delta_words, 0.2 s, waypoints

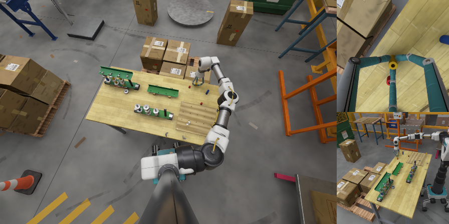R 272 1021 685, 0 100 0, -9 0 -100, 13, tips 0 -12 199, 11 7 199, -13 8 199. Base. Camera 1046, 0 93 36, 100 0 0

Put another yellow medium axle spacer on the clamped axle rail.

R left 8 up 23 near 7 close 13t500512496i484491493m517490493 B500500500
